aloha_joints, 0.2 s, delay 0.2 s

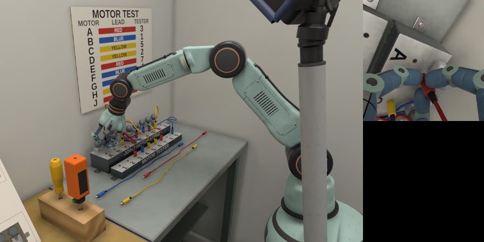R joints -18 27 76 -12 44 24, 624 179 107, 37 3 -93, 93 0 37, 7, tips 0 -10 142, 12 4 134, -12 5 134. Torso joints 136. Base. Camera -106 853 587, 48 -79 -37, -85 -53 3
[-0.318, 0.476, 1.334, -0.210, 0.771, 0.416, 0.05, 0.000, -0.010, 0.142, 0.012, 0.004, 0.134, -0.012, 0.005, 0.134, 0.136, 0.000, 0.000, 0.000]

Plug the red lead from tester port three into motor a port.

[-0.311, 0.492, 1.367, -0.206, 0.713, 0.409, 0.00, 0.000, -0.006, 0.140, 0.000, 0.001, 0.125, 0.001, 0.000, 0.125, 0.136, 0.000, 0.000, 0.000]
